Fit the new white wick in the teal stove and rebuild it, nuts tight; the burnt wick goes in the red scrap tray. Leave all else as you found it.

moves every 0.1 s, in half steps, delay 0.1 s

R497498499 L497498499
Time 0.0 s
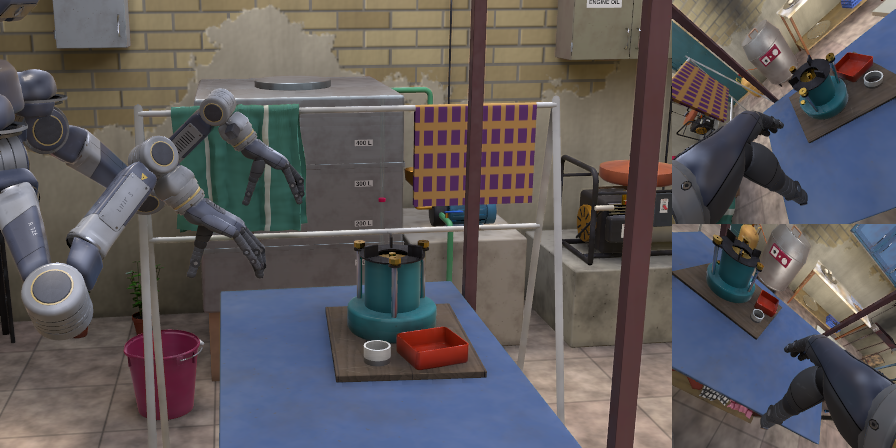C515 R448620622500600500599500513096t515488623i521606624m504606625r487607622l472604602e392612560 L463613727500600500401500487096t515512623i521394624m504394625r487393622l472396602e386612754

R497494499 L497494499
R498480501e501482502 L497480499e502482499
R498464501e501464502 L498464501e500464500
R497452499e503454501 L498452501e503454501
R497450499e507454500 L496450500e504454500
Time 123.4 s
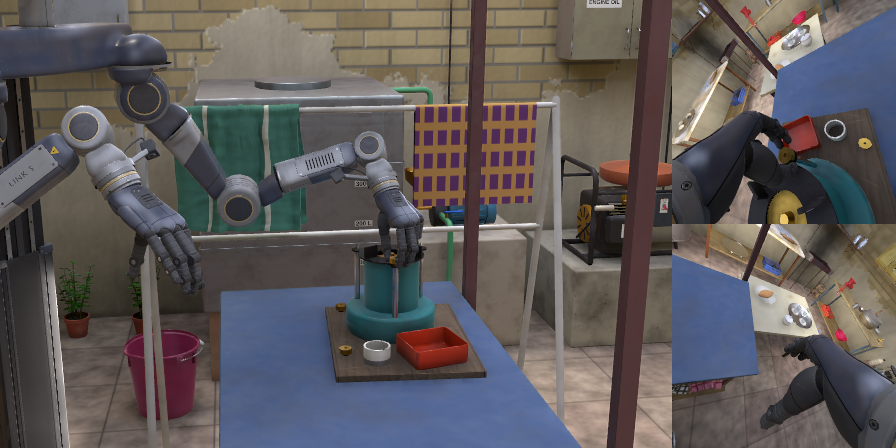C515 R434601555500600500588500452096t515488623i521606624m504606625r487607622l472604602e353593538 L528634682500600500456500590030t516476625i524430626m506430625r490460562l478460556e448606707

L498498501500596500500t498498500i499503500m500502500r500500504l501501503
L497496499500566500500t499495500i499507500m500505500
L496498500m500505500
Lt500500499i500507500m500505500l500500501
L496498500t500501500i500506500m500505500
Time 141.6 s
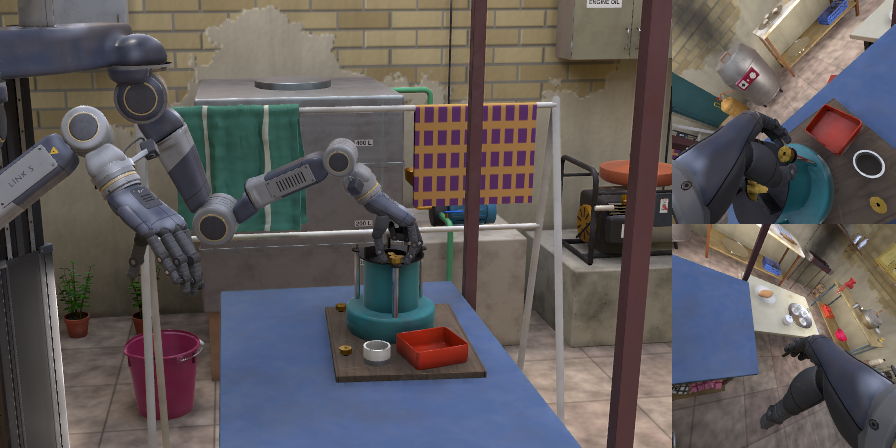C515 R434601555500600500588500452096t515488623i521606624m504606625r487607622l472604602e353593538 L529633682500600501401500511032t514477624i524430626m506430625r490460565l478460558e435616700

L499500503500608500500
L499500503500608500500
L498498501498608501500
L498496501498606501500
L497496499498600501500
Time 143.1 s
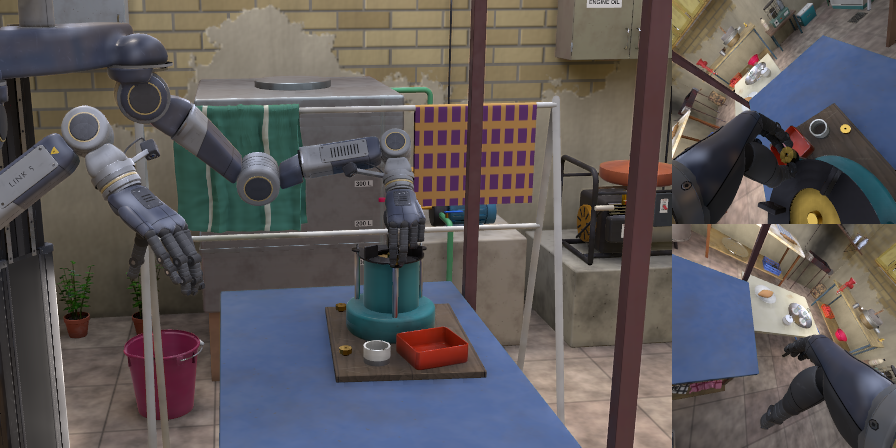C515 R434601555500600500588500452096t515488623i521606624m504606625r487607622l472604602e353593538 L529633682500600500482500598020t514475625i524438626m507440626r490460566l478460559e454599711

L496500500500392500500t502486497i499510498m499506497
L496500500500390500500t503488497r500500497l501499497
L497498499500390500500r500500497
L497500499500392500500m500507497r500500497l500500498
L496500500502392499500i498509497r500500497l500500498e491510468
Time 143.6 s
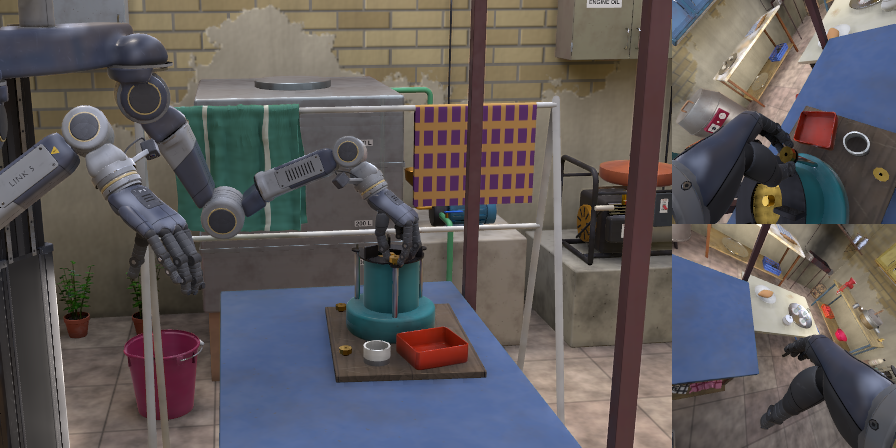C515 R434601555500600500588500452096t515488623i521606624m504606625r487607622l472604602e353593538 L529633682500600499407500536017t513472624i524440626m506440626r490460563l479460556e437615703

L494498499503392501500
L496500498501392502500r500500497l500499498
L496500498500392500500
L496498498503392501500
L498498497503390501500m500506498r500499498l500499498
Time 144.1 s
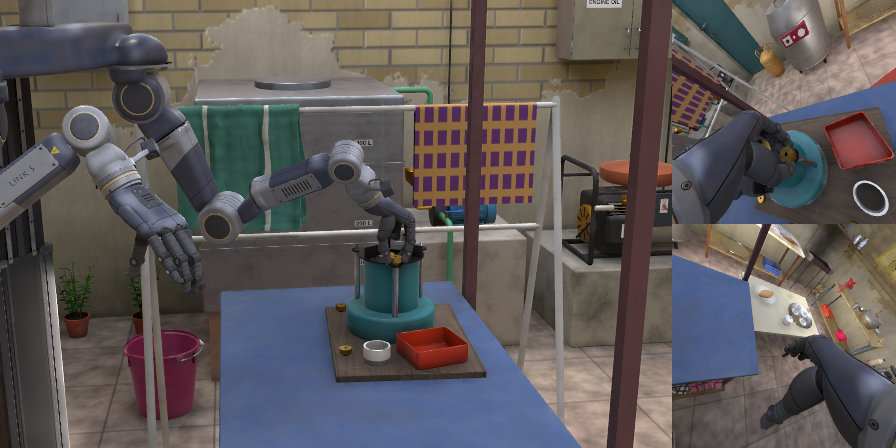C515 R434601555500600500588500452096t515488623i521606624m504606625r487607622l472604602e353593538 L529633683500600499421499439017t514472624i524440626m506440625r490460558l478459553e440614693

L498498497501390502500
L497498495501410502500t502493499i499506499m500503499r500499500l500500499
L497498495503452501500t501499500i500501500m500501500r500501501l500501501
Lt500501500i500499500m500499500
Lt500503500i500498499m500498499
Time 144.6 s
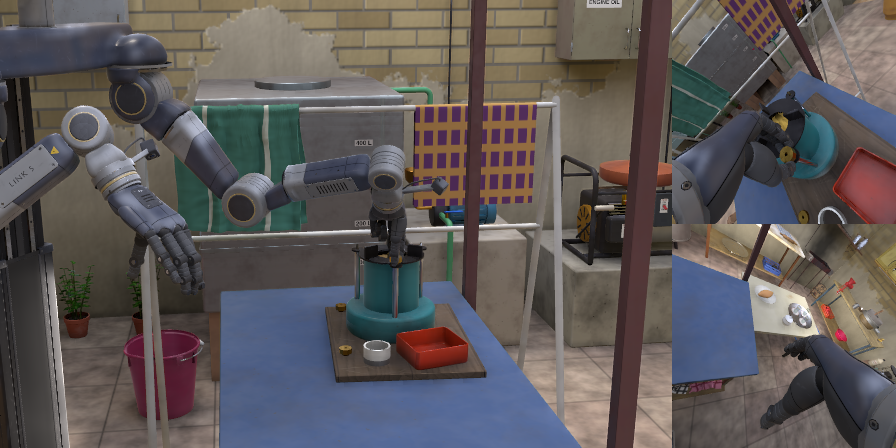C515 R434601555500600500588500452096t515488623i521606624m504606625r487607622l472604602e353593538 L529633683500600500491500400019t514473624i524439627m507439626r491459557l478459552e454601681

Lt501504500i499497499m500497499
Lt501506500i500492499m500493499r500500501l501500501
Lt501503500i499490499m500492499r500500502l500500502
L498498501t501500500i500493499r500499505l501502503
L498498501500504500500t501498500i500499500m500498500r500500504l501503503
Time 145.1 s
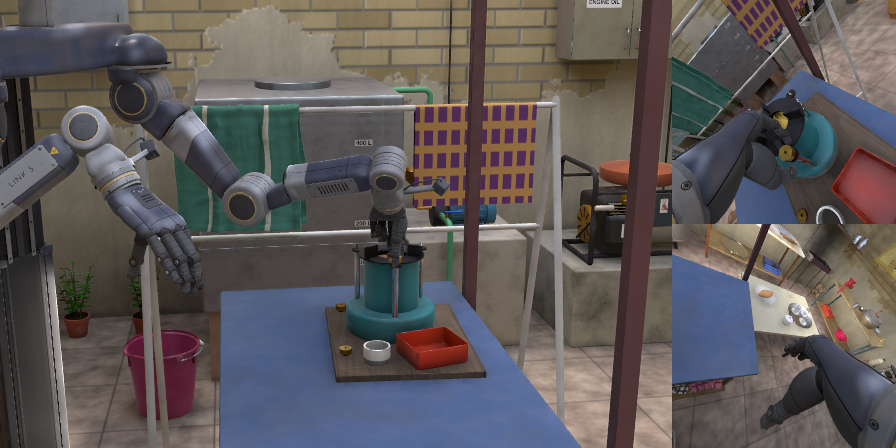C515 R434601555500600500588500452096t515488623i521606624m504606625r487607622l472604602e353593538 L529633682500600501491501400032t514479624i524431626m507431625r491460559l478459553e454601681

L499498503498536501500l501502503e482522523
L498500504498580501500m500501501r500500502l500500502
L496500505500602500500i500501500r500500502l500500502
L497498502499608498500
L497498499500608500500r499500502l500500502e448536552
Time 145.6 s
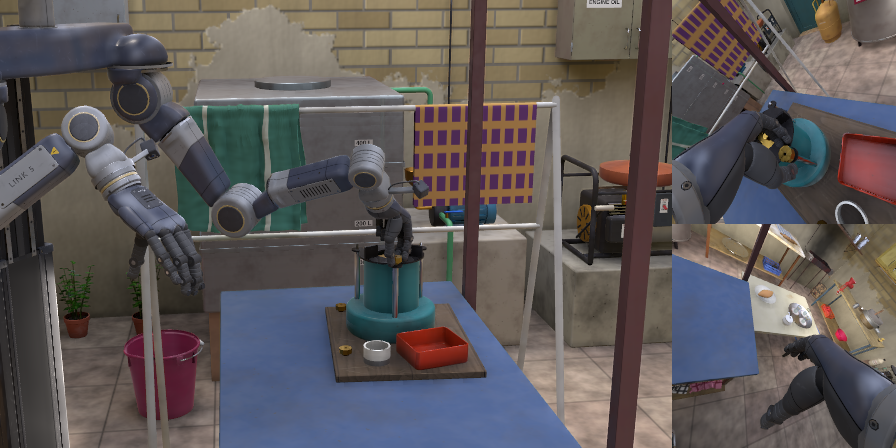C515 R434601555500600500588500452096t515488623i521606624m504606625r487607622l472604602e353593538 L529633683500600500445500417032t515477624i524430626m507430625r491460564l479461558e446610689

L497500499500608500500
L498500501500608500500l500499501
L501498502500608500500
L499500503498608501500
L499500503497608499500
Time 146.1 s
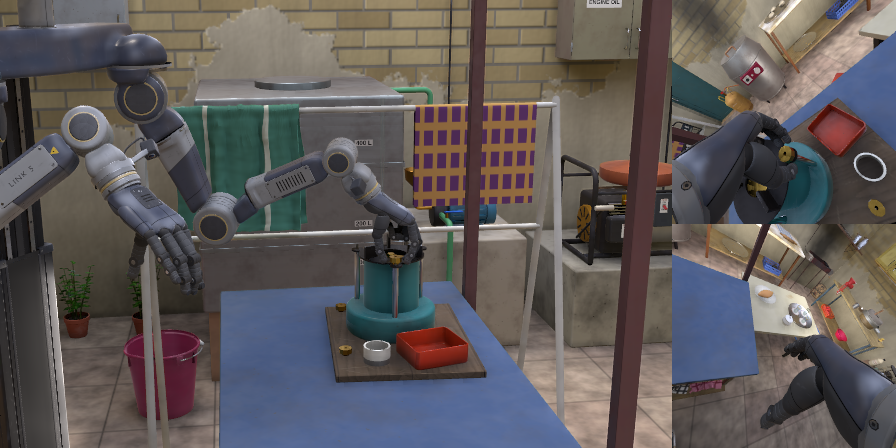C515 R434601555500600500588500452096t515488623i521606624m504606625r487607622l472604602e353593538 L529633682499600501400499505032t515477624i524430625m507430626r490460566l479461559e435616700

L499498503497608499500
L498498501498608501500
L498498501498608501500
L498498501498608501500
L498496501500604500500
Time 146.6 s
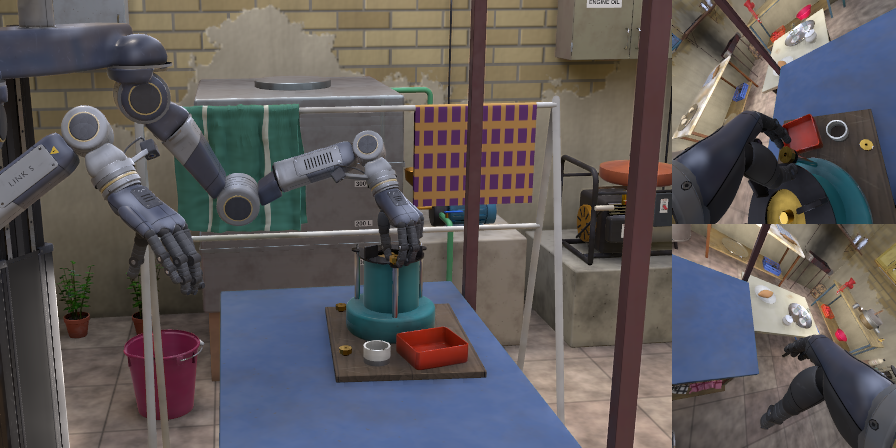C515 R434601555500600500588500452096t515488623i521606624m504606625r487607622l472604602e353593538 L529633682500600501452499588032t515477624i524430625m507430626r490460566l479461560e447606710

L498496501500598500500
L496496500499572498500t500495500i500505500m500506500
L496496500499532498500
Lt500495500i500505500m500506500
Lt500496500i500506500m500506500
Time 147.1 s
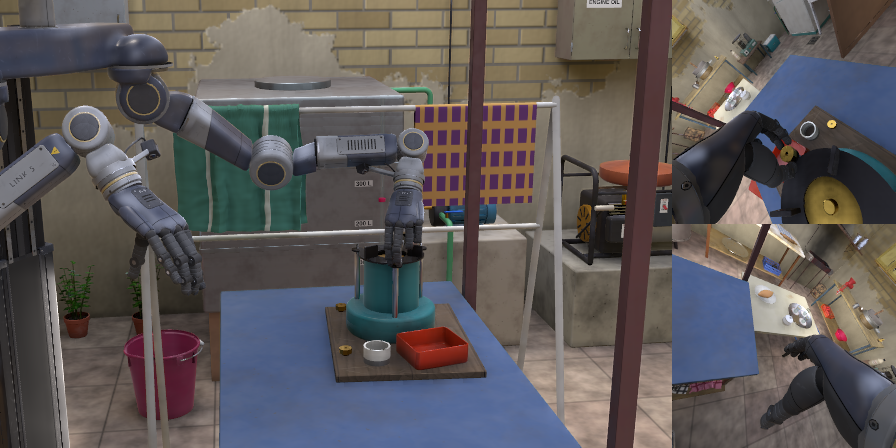C515 R434601555500600500588500452096t515488623i521606624m504606625r487607622l472604602e353593538 L529633682500600500523500597024t515473624i524433626m507434626r490460566l479461560e463588709

Lt500501500i500505500m500506500
L497500499500498500500t500499500i500501500m500501500
L497500499500478500500t501495499i499502499m499502498
L498500501500442500500t501489497i499503498m499503497r500499498l500500498
L497500502500416500500t502486496i499504498m500505497r500500497l501500497e437576516
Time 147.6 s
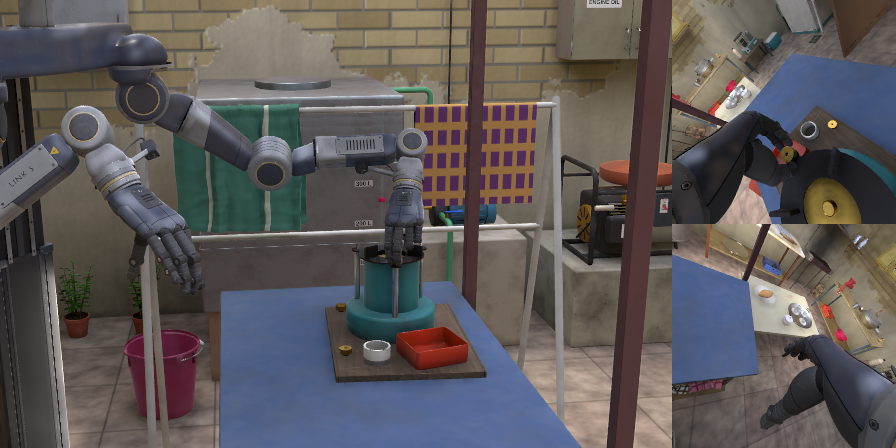C515 R434601555500600500588500452096t515488623i521606624m504606625r487607622l472604602e353593538 L529633682500600500516500599020t515473625i524437626m506438626r490460566l479461560e462590709

L496498500500402500500t501488497i499505499
L496498498500396500500i499506499r500500497l501499497
L496498498500394500500r500500497
L496498498500392500500l500500498
L498498497500392500500t503490497m499506498r500500497l500500498
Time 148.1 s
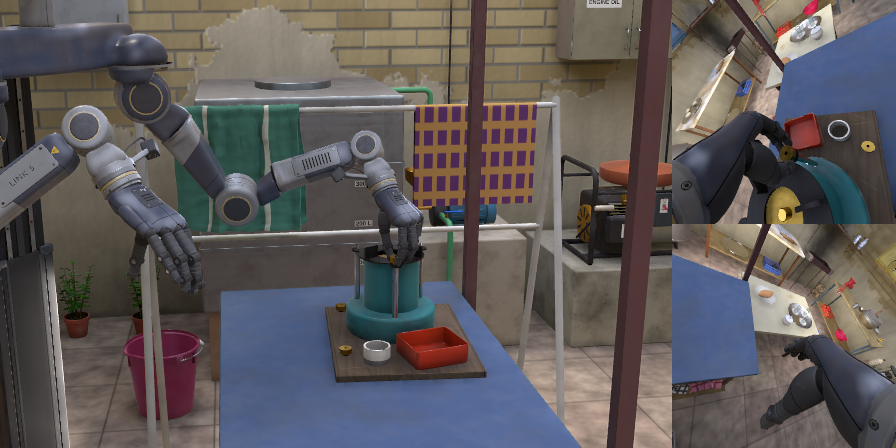C515 R434601555500600500588500452096t515488623i521606624m504606625r487607622l472604602e353593538 L529633683499600500432499573018t514470624i523437626m507438625r490460562l479460555e442610709

L499498498500392500500
L499498498502392499500t503489497r500499497l500499498
L498498497502392499500
L498498497502392499500
L499498498503392501500r500499499l500499498e546476461
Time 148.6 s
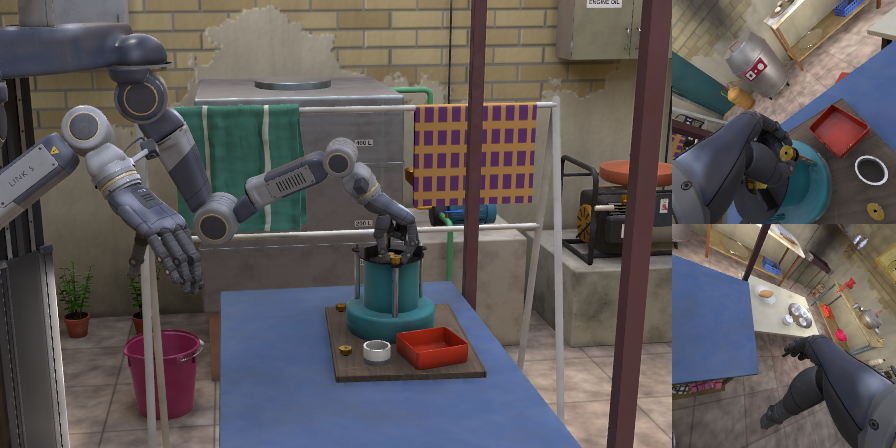C515 R434601555500600500588500452096t515488623i521606624m504606625r487607622l472604602e353593538 L529633683500600499402500479017t514471624i523437626m506439625r490459558l478459553e436616698

L499498498501392502500m500504499
L499498498501392502500
L501498497503392501500r500499499
L499496498503404501500t501492498i500504499m500503499
L499496498501444502500t501498500i500501500m500501500
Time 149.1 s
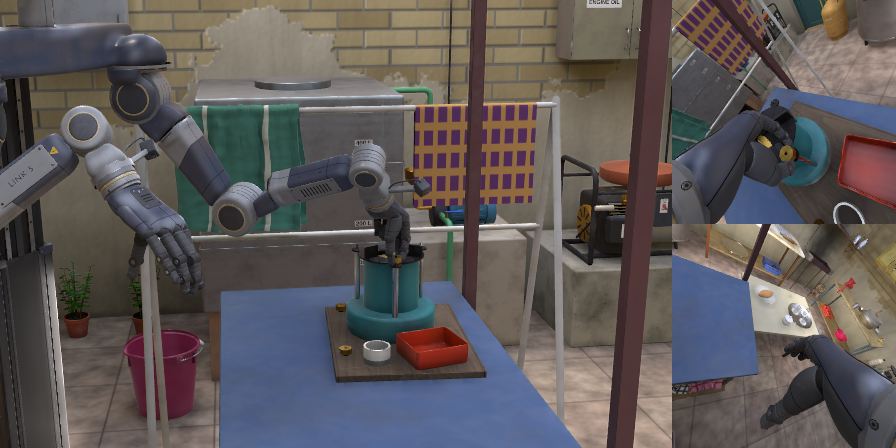C515 R434601555500600500588500452096t515488623i521606624m504606625r487607622l472604602e353593538 L529633683500600499467500406017t514471624i523437626m506439625r490458557l478458551e450606686

Lt501501500i500499500m500499500r500501501
Lt501502500i500498500m500498500
L499498498500512500500t501503500i500496500m500497500
L500498500500550500500t501504500i500494500m500495500l500500501
L498500501501590502500m500493499r500501504l500501503
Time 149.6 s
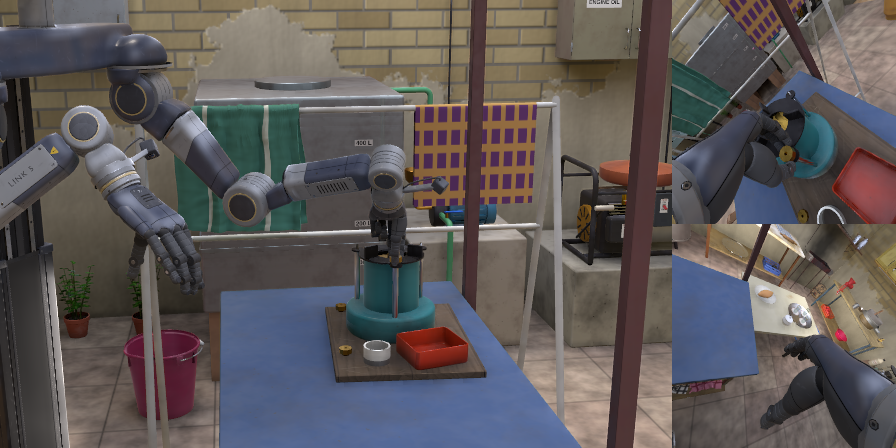C515 R434601555500600500588500452096t515488623i521606624m504606625r487607622l472604602e353593538 L529633682501600500488500401023t514473624i524435626m506436626r490459557l478458551e454602682

L496500500501606502500e442552558
L496498500498608501500m500497500l501502505
L498498501498608501500r500500505l500500503
L498500501500608500500m500501500l500500503
L498500501499608498500l500500502
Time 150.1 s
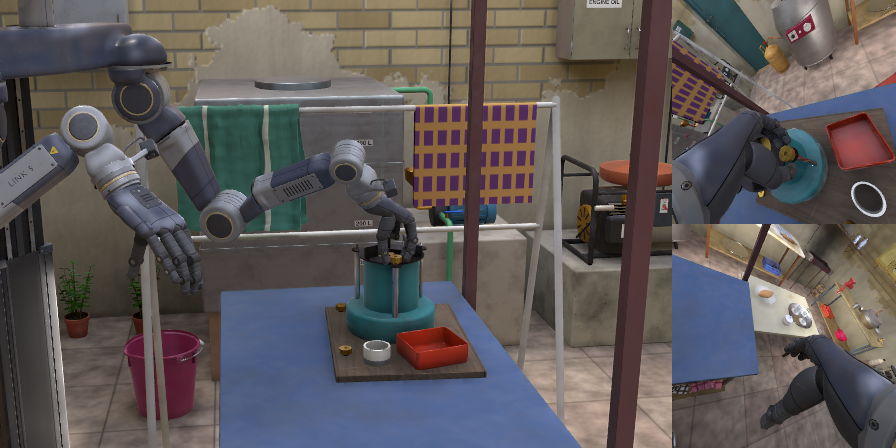C515 R434601555500600500588500452096t515488623i521606624m504606625r487607622l472604602e353593538 L529633682499600500412499452032t514476624i524430626m506429625r490460562l478460556e439614695

L498498501499606498500r500500502
L498498501500606500500l501500501
L499500503500608500500l501500501e532472544
L499500503498608501500
L499498503498608501500l500501501
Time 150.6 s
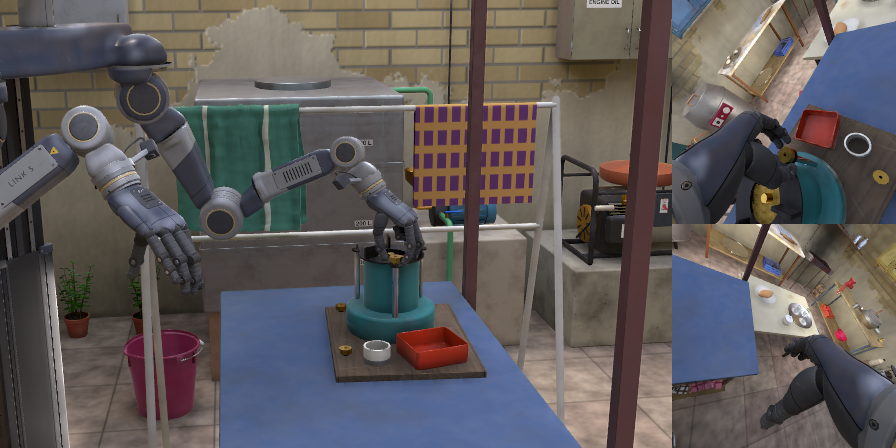C515 R434601555500600500588500452096t515488623i521606624m504606625r487607622l472604602e353593538 L529633682500600501413499550031t514477624i524430626m506430625r490460566l479460558e438613706

L498498501498608501500
L498498501498608501500l500501501
L497496499500602500500
L497496499499594498500t501498500i500504499m500502500
L496496500497562499500t501496500i500506499m501504500
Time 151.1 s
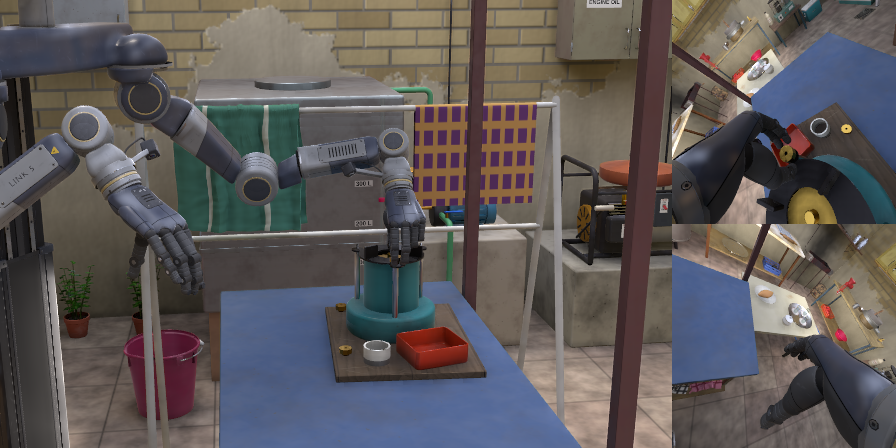C515 R434601555500600500588500452096t515488623i521606624m504606625r487607622l472604602e353593538 L529633682500600501495499600031t514477624i524430626m506430625r490460566l479461559e457595711

L496496500500522500500t500496500i500506500
Lt500496500m500504500
Lt500496500i500504500m500504500
L497500502500498500500t500501500i500505500m500504500
L498500501500496500500i500501500m500504500
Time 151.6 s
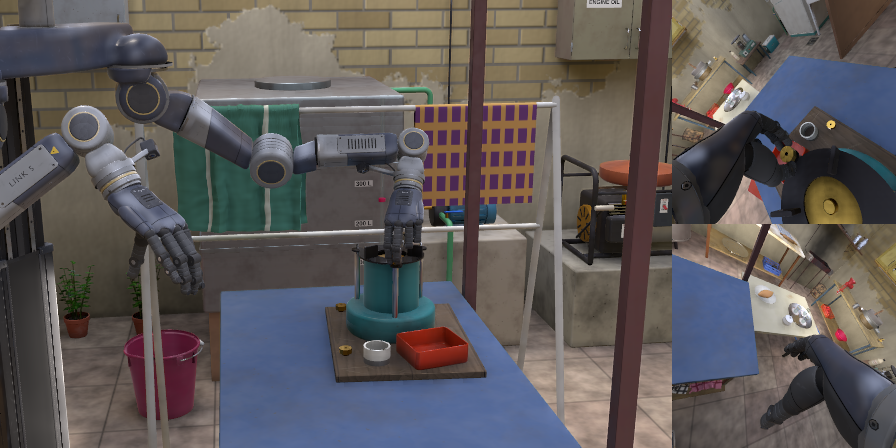C515 R434601555500600500588500452096t515488623i521606624m504606625r487607622l472604602e353593538 L529633682500600500523500597021t515473624i524436626m506436625r490460566l479461559e463587709

L498500501500468500500m500504500
L498500501500434500500m500505500
L497498502500414500500t500499500i500502500m499500500
L497498502500406500500t501494499i500504499m500501499r500500499
L496498500500402500500t501490498i499506498m500504498r500500497l500499498
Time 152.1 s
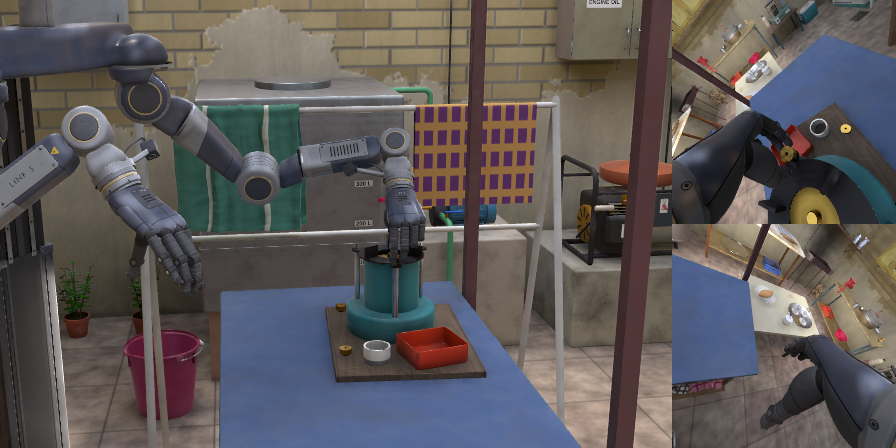C515 R434601555500600500588500452096t515488623i521606624m504606625r487607622l472604602e353593538 L529633682500600500481499598021t515474624i524437626m506439626r490460566l479461559e454599711

L497498499500402500500t501488497i499507497m500506497l501500497
L497498499500402500500i499506498r500500497l501499497
L497498499500402500500i499507499r500500497l501499497e456534476
L497498499502404499500i499507498r500500497
L498498497502404499500r500500497l500500498
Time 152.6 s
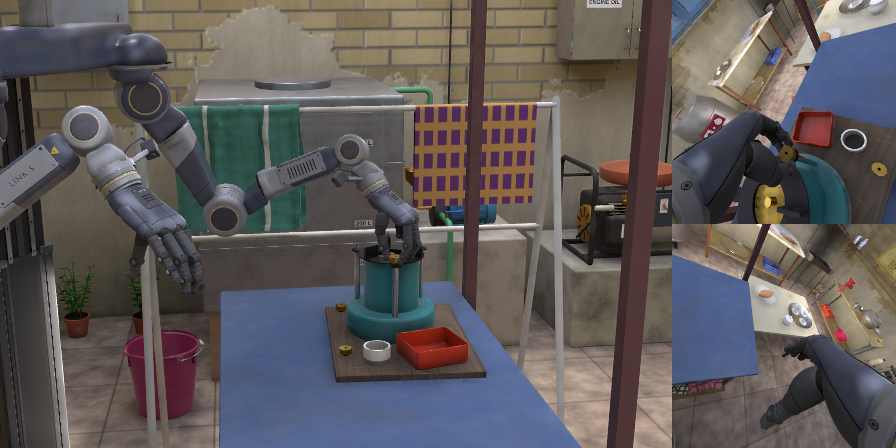C515 R434601555500600500588500452096t515488623i521606624m504606625r487607622l472604602e353593538 L529633683499600500409499542018t515472624i524438625m506439625r491460562l479460556e437614706

L498498497500402500500r500500497l500500498
L499498498500402500500
L499498498501402502500r499499498l500499498
L499498498501402502500
L499498498503404501500
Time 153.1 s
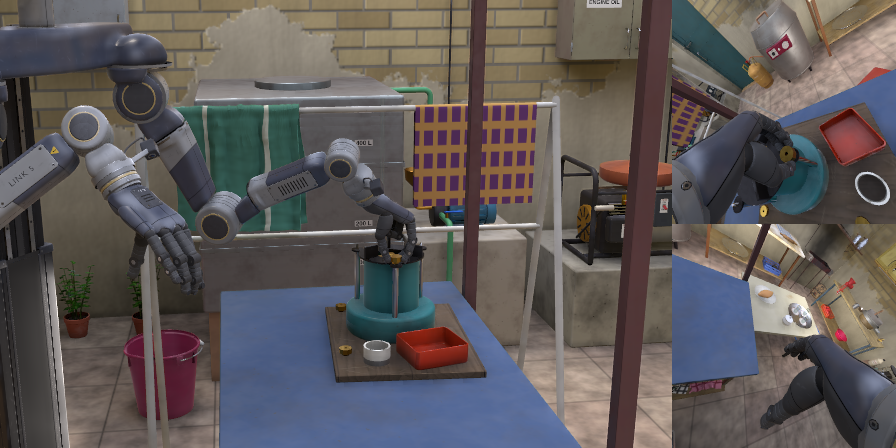C515 R434601555500600500588500452096t515488623i521606624m504606625r487607622l472604602e353593538 L529633683500600499412499453018t514472624i524439625m506439625r490460558l479460553e438615696

L499498498503404501500t502489497r500499499l500499499e559456455
L496496498501428502500
L498496497501468502500
Lm500505499r500499499l500500499
L497498499500500500500t502490498i498506499
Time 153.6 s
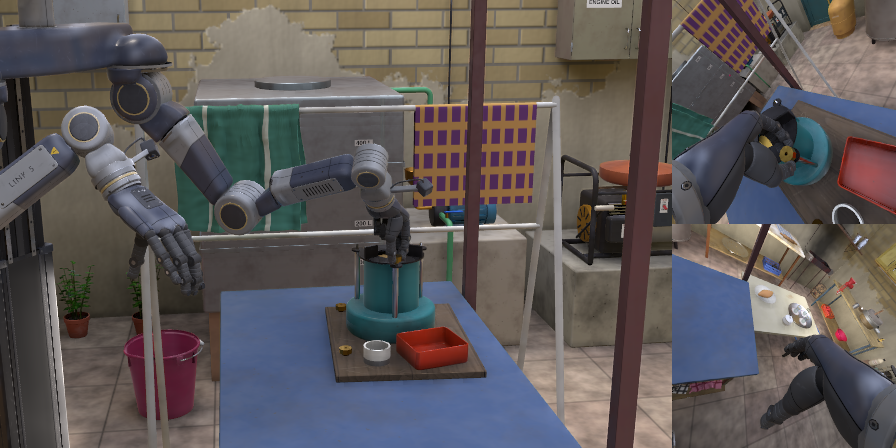C515 R434601555500600500588500452096t515488623i521606624m504606625r487607622l472604602e353593538 L529633683500600500462500408018t514472624i524439625m506439625r490459557l478458551e449607687

Lt503489497i498506498r500498499
L499498498t502493499i499505499m500504499
L499496498
L499492498t501492498
L499490498t501491498i499507498m499505498
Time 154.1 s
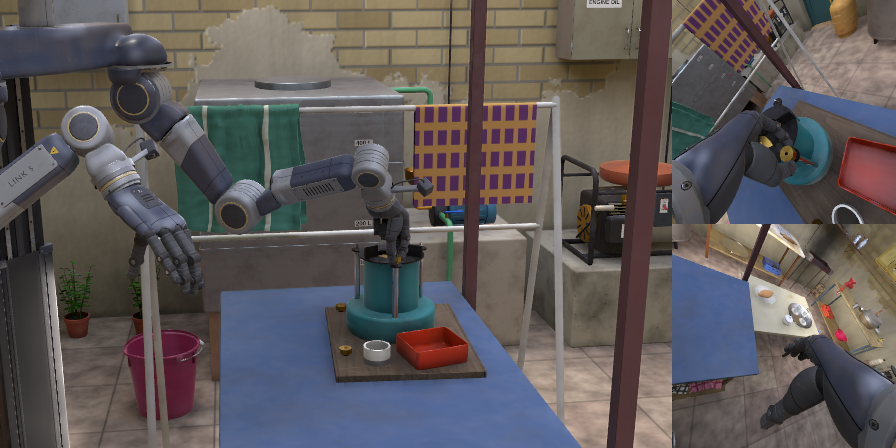C515 R434601555500600500588500452096t515488623i521606624m504606625r487607622l472604602e353593538 L529632683500600500462500407018t515472624i524438626m507439626r490457556l478458551e449607687

Lt501489498
Lt501491498
Lt502490498
Lt502489497m500506497
hold
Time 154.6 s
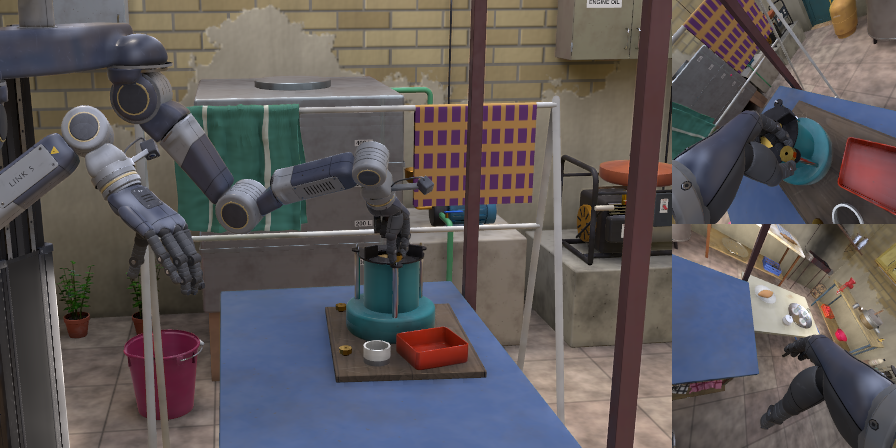C515 R434601555500600500588500452096t515488623i521606624m504606625r487607622l472604602e353593538 L529631683500600500462500407018t515472624i524438626m506439626r490457556l478458551e450606687

hold
L497498499498528501500m500505498
L498496501498570501500
L498494501500596500500t501491498m500504499
L497494499499604498500t501492498i499506498
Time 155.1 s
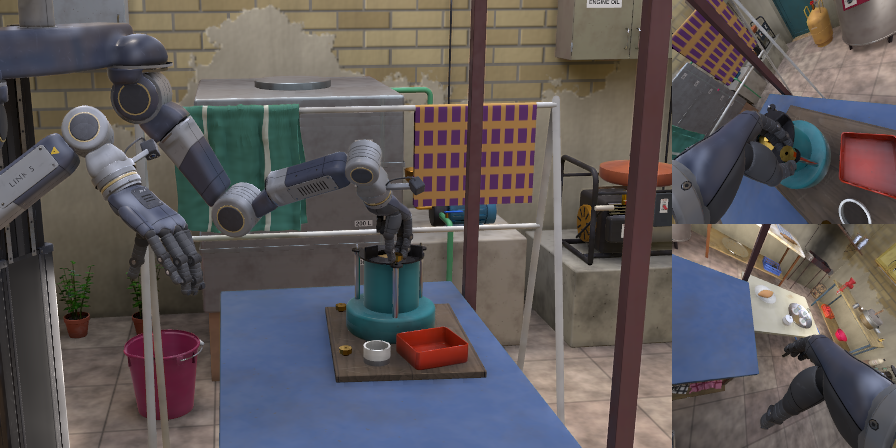C515 R434601555500600500588500452096t515488623i521606624m504606625r487607622l472604602e353593538 L529631683499600500440499420018t515472624i524438626m506439625r490457556l478458551e446610690

L497482499499578498500t501491498i499507498
L497464502502534499500t501490498m500505498e503496519
L491464496500510500500t501489497
L481478488500506500500t500492498i499505498m500503498
L462506477500510500500
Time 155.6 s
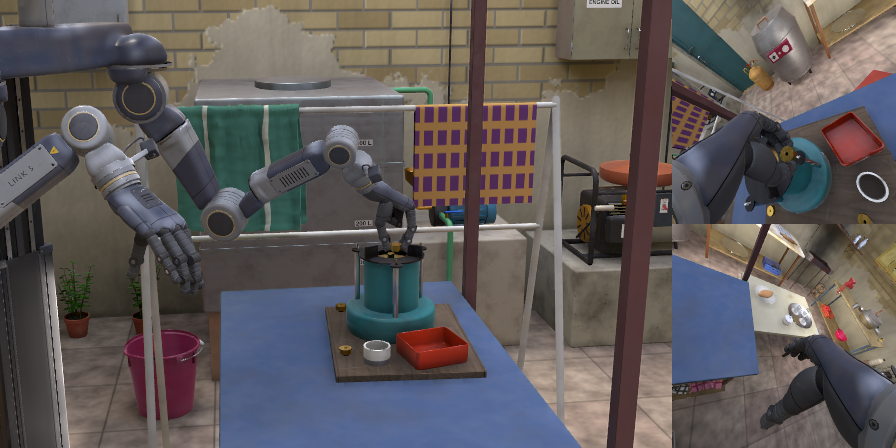C515 R434601555500600500588500452096t515488623i521606624m504606625r487607622l472604602e353593538 L528625682500600500407500464018t515472624i524439626m506440625r490457556l478458551e440613698

L442532464500514500500
L427548456500518500500t501492498m500503499
L422552452500520500500
L423554449500520500500
L423556449498520501500
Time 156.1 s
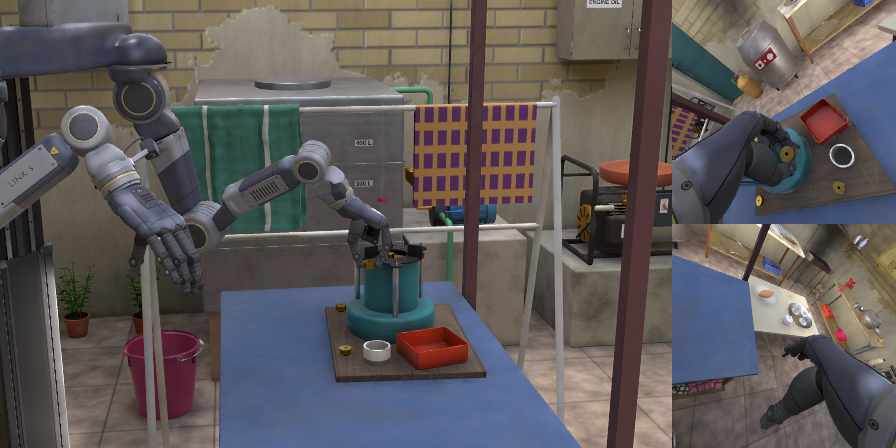C515 R434601555500600500588500452096t515488623i521606624m504606625r487607622l472604602e353593538 L513634672500600500403500478018t515472624i524439625m506439625r490457556l478458551e425621696

L423558449498522501500
L423556449500522500500
L425560453500520500500
L430566457500518500500
L448580467500514500500
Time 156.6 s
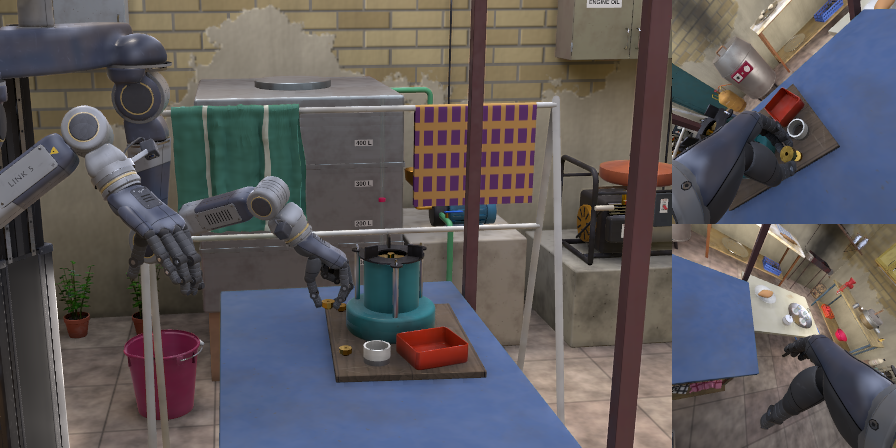C515 R434601555500600500588500452096t515488623i521606624m504606625r487607622l472604602e353593538 L492650657500600500400500497018t515472624i524439625m506439625r490457556l478458551e401625694

L468594480500510500500
L484594494
L494584499498500501500t501490498
L498562501t501489497i498506498m500504498
L499538503
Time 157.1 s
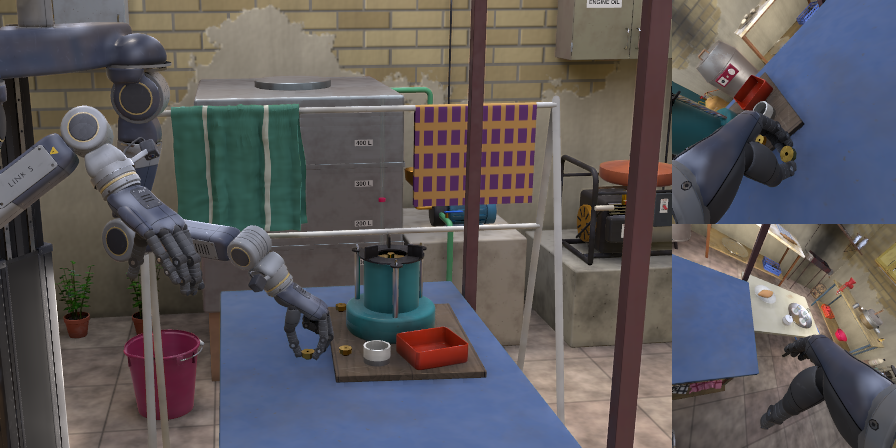C515 R434601555500600500588500452096t515488623i521606624m504606625r487607622l472604602e353593538 L484674652500600500400500505018t515472624i524439625m506439625r490457556l478458551e390624694

L499518503t500495499i499503499m500502499
Lt500501500i501500500m500499500
Lt500502500i501499500m500498500
Lt500503500i500497500m500497500
Lt500504500i500496500m500496500
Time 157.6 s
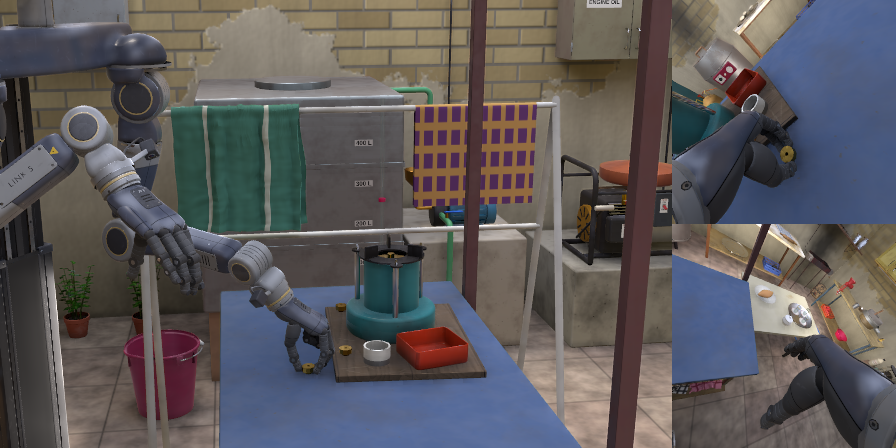C515 R434601555500600500588500452096t515488623i521606624m504606625r487607622l472604602e353593538 L484679652500600500400500505021t515474624i524437626m506438625r490457556l478458551e390624694

Lt500506500i500492500m500491500r500502502l500501502
Lt500503500r500501504l500501503
Lr500502507l501502506
Li499498500l500500504
Lr500500504l500500502
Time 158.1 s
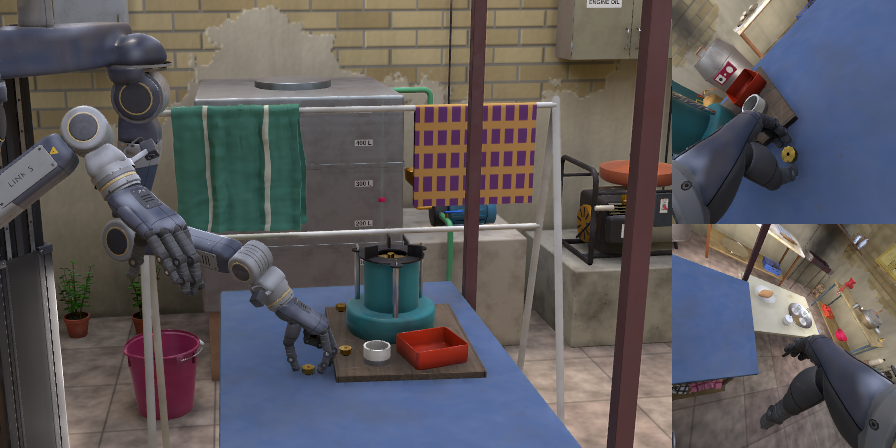C515 R434601555500600500588500452096t515488623i521606624m504606625r487607622l472604602e353593538 L484679652500600500400500505035t514479624i524429625m506429625r490458560l478460554e390624694

Lr500500502l500500502
Lr500500502
hold
Lr500500502l501500501
Lr500501501l501500501
L498490501r500501501
L498476501l500501501
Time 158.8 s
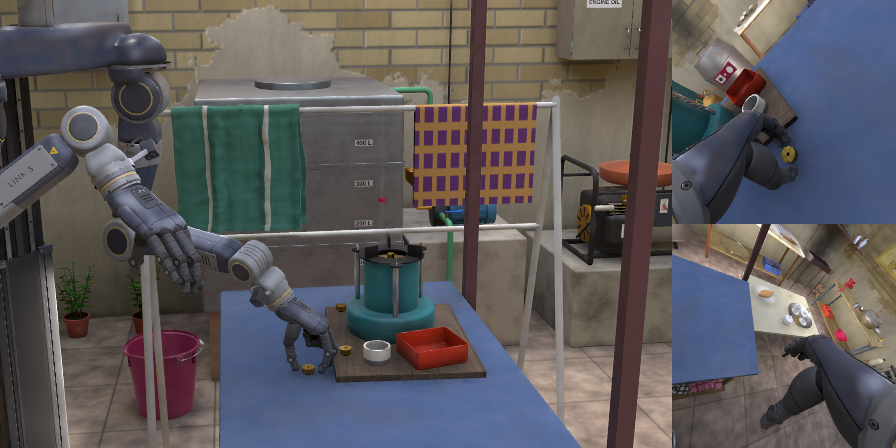C515 R434601555500600500588500452096t515488623i521606624m504606625r487607622l472604602e353593538 L484679652500600500400500505035t515479624i523428625m506428625r490459566l479460558e390624694

L498470501
L499472503
L499480503
hold
hold
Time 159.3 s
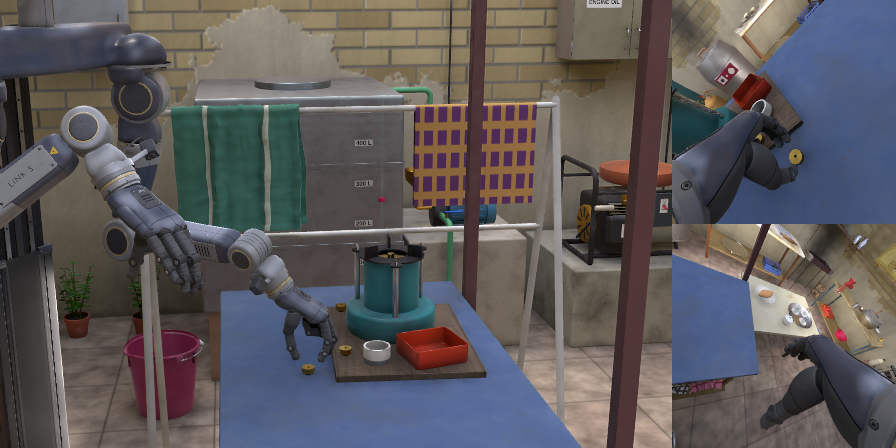C515 R434601555500600500588500452096t515488623i521606624m504606625r487607622l472604602e353593538 L484673652500600500400500505035t515479624i523428625m506428625r490460566l479461559e390624694

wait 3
L500500500
hold
hold
L499498503
Lt500501500i500498500m500501500
Lt500508502i498489502m499511494
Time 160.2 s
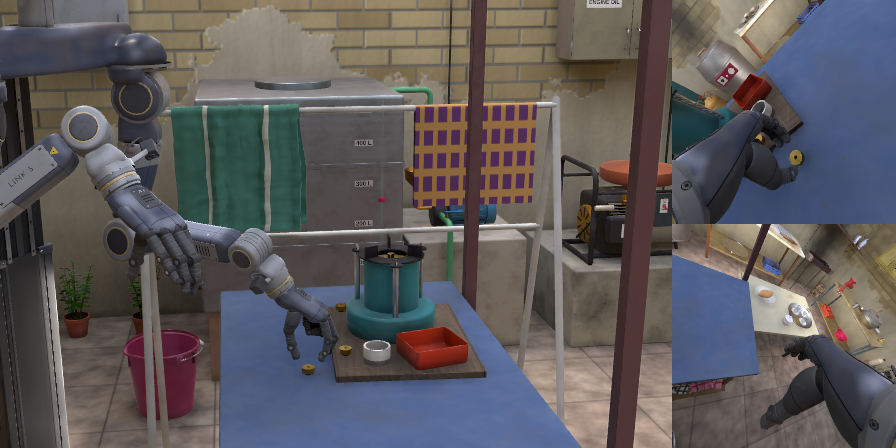C515 R434601555500600500588500452096t515488623i521606624m504606625r487607622l472604602e353593538 L484673652500600500400500505035t515479624i523428625m506428625r490460566l479461559e390624694

Lt500521501i496477501m499525476
Lt500529499i495471498m499526462
Lt501525497i494478496m502514462
Li495488497m501502476
Lm500501490
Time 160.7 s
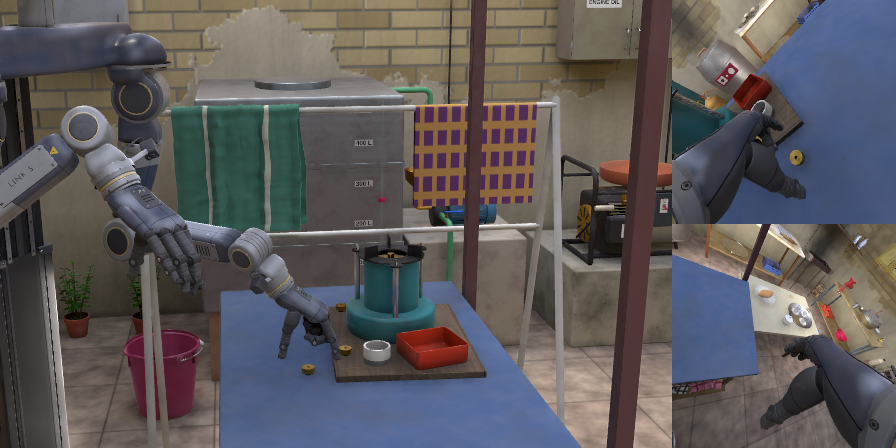C515 R434601555500600500588500452096t515488623i521606624m504606625r487607622l472604602e353593538 L484673652500600500400500505067t515509624i517397624m506456583r490460566l479461559e390624694

Lm500501494
hold
L498484501
L498460501
L502432503
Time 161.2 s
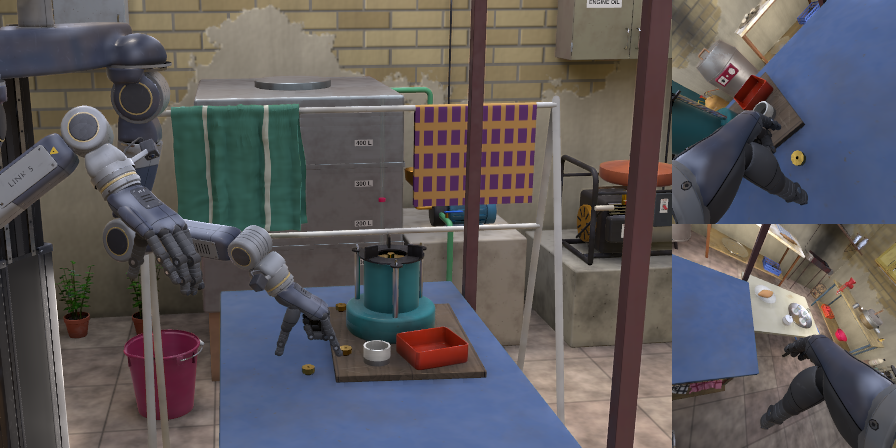C515 R434601555500600500588500452096t515488623i521606624m504606625r487607622l472604602e353593538 L484670652500600500400500505072t515512623i515394624m506456574r490460566l479461559e390624694

L506410506500502500500
L517402515501504502500
L532406527503508505500t500498501i500501501
L550420542502512506500t500486502i500509502
L564436552501514509500t500483501i500511501e595494511
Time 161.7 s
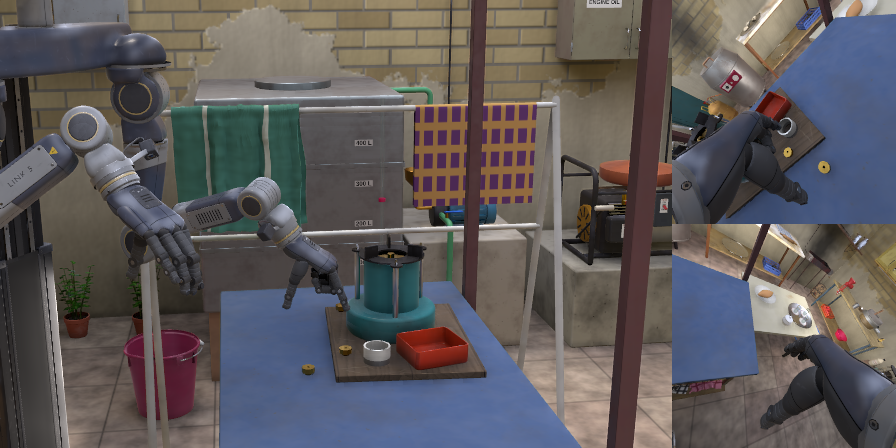C515 R434601554500600500588500452096t515488623i521606624m504606625r487607622l472604602e353593538 L489646656498600501400498509070t515511623i515396624m506456574r490460566l479461559e400625694

L573448560503516508500i500515501
L578458564503516508500t500491499i500512500
L577462562501516509500t500487500i500513500
L577462562503518508500t500491500i500512500
L577462562503518508500t500494500i500505500
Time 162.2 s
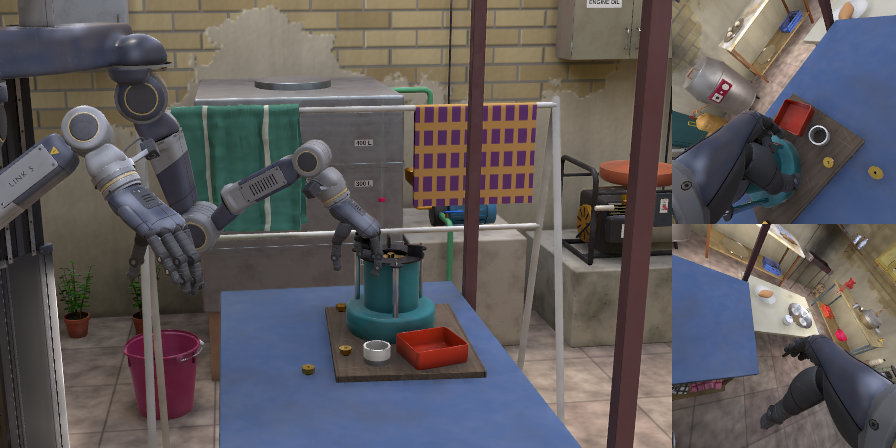C515 R434601555500600500588500452096t515488623i521606624m504606625r487607622l472604602e353593538 L510634672490599504404489525036t515488624i515417625m506456574r490460566l479461559e425621698

L577462562503516508500t500497500i500505500
L577462562503516508500
L577462562503516508500t500501500i500501500
L571464557503516508500t500496500i500506500m500500499r500500499l500500499
L560470550502514506500t500501500i500501500m501500500r499500500l501500500
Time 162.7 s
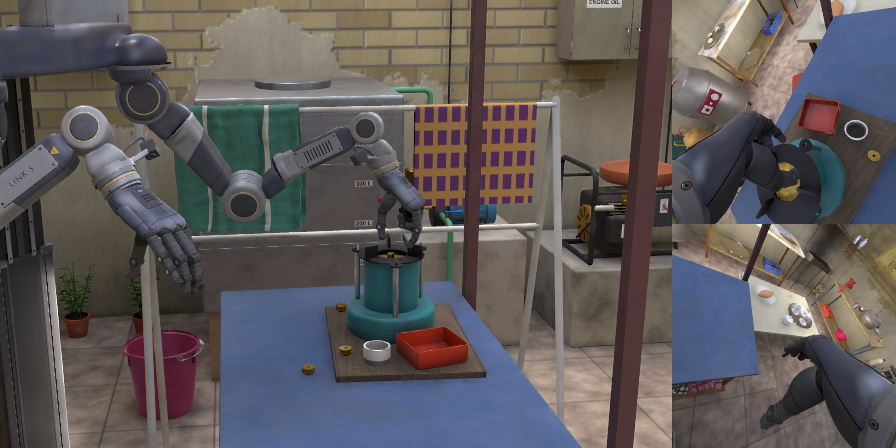C515 R434601555500600500588500452096t515488623i521606624m504606625r487607622l472604602e353593538 L532624690482598508410480540030t515485624i515423625m506456574r490460566l479461559e449606706

L541488535502508503500t500495500i500505500m500500499
L521508518501504502500t499500500i500498500m500500501r500500501l500500501
L507514507
Lt500501500
L498500501501500497500
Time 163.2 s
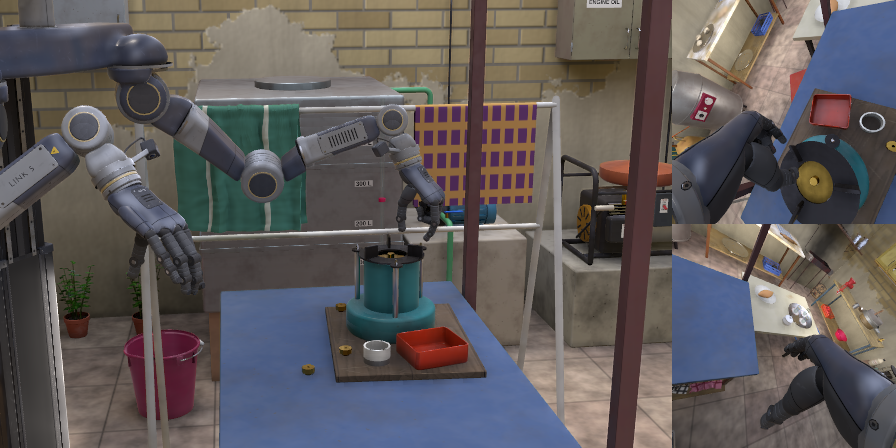C515 R434601555500600500588500452096t515488623i521606624m504606625r487607622l472604602e353593538 L540623697479597510414477545027t515482624i515424625m506457574r490460566l478461560e458595709

L497498499
hold
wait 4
L496498498
hold
hold
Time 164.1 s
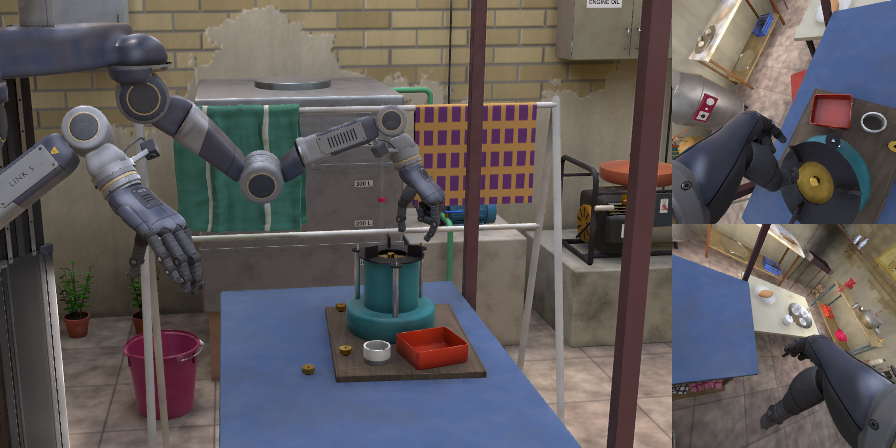C515 R434601555500600500588500452096t515488623i521606624m504606625r487607622l472604602e353593538 L540623696480597510414478545027t515482624i515424625m506456575r490460567l478461560e458596709

L496500500
L497512499
L498526501500498500500t500497500i500503500
L497534499t500495499i500505499m500500499r500500499l501500499
L499534498t500498500i500502500l501500500
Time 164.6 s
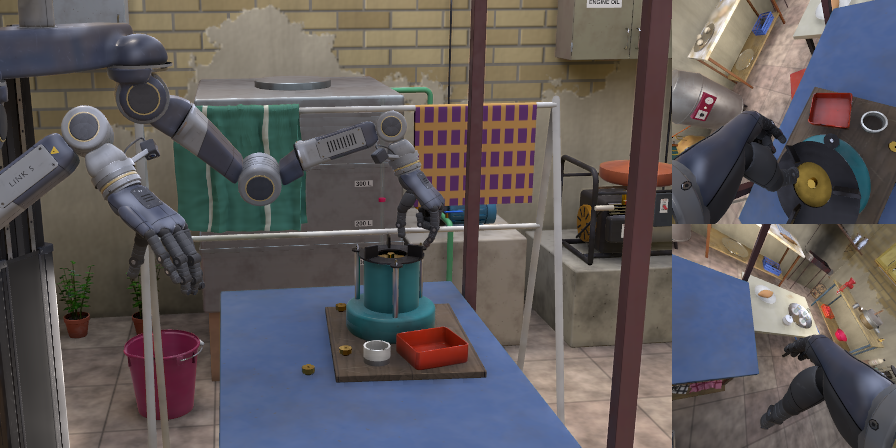C515 R434601555500600500588500452096t515488623i521606624m504606625r487607622l472604602e353593538 L540627696480597510413477544025t515481624i515425625m506456575r490460567l478461560e457597708

L497530499500500500500t500495499i500505499l500500499
L497524499t500501500i500499500l500500501
L497512499m500500501
Lt500502501i500498501
hold
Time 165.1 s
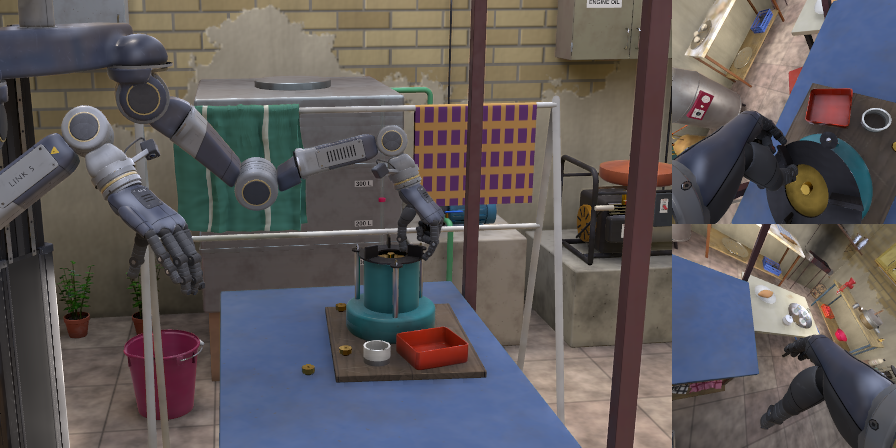C515 R434601555500600500588500452096t515488623i521606624m504606625r487607622l472604602e353593538 L540634696480597510413477544023t515480624i515426625m506457574r490460566l479461560e455599707

Lt500497500i500503500
Lt500494500i500506500
hold
Lt500496500i499500500
Lt500495499i500505499m500500499l500500499
Lt501490497i502512497m500500497r500500498l500500497
Lt501485496i502517496r500500497l501500497
Lm500500497r500500497
